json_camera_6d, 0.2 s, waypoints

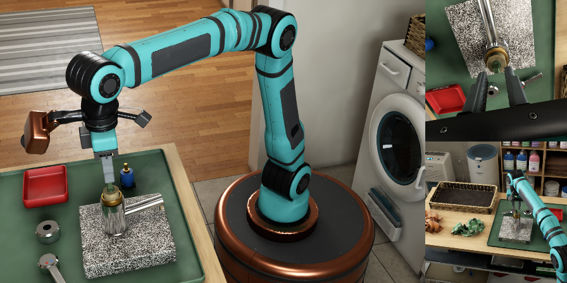R -221 65 1056, -1 82 57, 27 55 -79, 26. Camera 1712, 1 -82 -57
{"arm": {"position": [-0.221, 0.065, 1.056], "rotation": [0.964, -0.145, 0.223, 0.266, 0.555, -0.789], "gripper": 0.026}}

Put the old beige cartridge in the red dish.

{"arm": {"position": [-0.221, 0.078, 1.064], "rotation": [0.964, -0.145, 0.224, 0.267, 0.554, -0.788], "gripper": 0.026}}
